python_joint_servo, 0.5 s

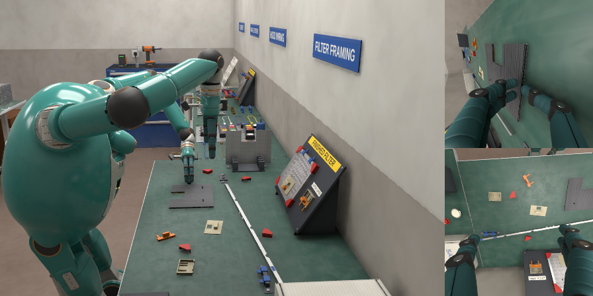R joints 104 72 -66 100 -72 103 145, 448 -236 322, 0 0 -100, 0 100 0, 126, tips 0 -75 146, 12 74 147, -12 74 147. L joints 82 83 -117 103 -3 37 52, 372 247 23, 4 -79 -62, -2 62 -79, 5, tips 0 12 145, 12 -10 146, -12 -10 146. Torso joints 472. Base. Camera 409 -1377 676, 6 95 -30, 100 -6 0
right.servo_j([1.819, 1.260, -1.144, 1.753, -1.249, 1.799, 2.523])
right.gripper.move(0.126)
right.move_thumb(0.000, -0.075, 0.146)
right.move_index(0.012, 0.074, 0.147)
right.move_middle(-0.012, 0.074, 0.147)
left.servo_j([1.438, 1.449, -2.041, 1.791, -0.044, 0.654, 0.903])
left.gripper.move(0.005)
left.move_thumb(0.000, 0.012, 0.145)
left.move_index(0.012, -0.010, 0.146)
left.move_middle(-0.012, -0.010, 0.146)
torso.move(0.472)
base.move(0.000, 0.000, 0.000)

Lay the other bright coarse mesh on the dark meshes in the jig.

left.servo_j([1.479, 1.486, -2.055, 1.802, -0.069, 0.686, 0.938])
left.gripper.move(0.006)
left.move_index(0.012, -0.011, 0.146)
left.move_middle(-0.012, -0.011, 0.146)
